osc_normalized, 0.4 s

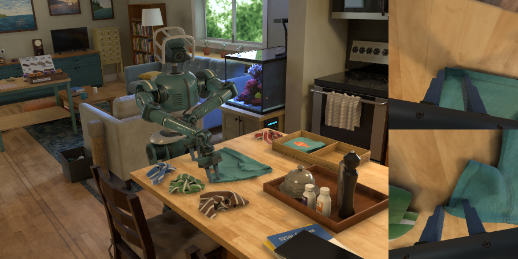R 648 -213 15, 26 6 -96, -2 100 5, 32. L 388 -128 15, 14 5 -99, -1 100 5, 30. Base. Camera 1938 -1211 843, -77 54 -33, 58 81 -5

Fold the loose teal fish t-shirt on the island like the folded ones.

[0.003, 0.036, 0.000, 0.004, -0.005, -0.001, 0.62, -0.002, 0.027, -0.005, -0.008, 0.001, 0.002, 0.66, 0.000, 0.000, 0.000]
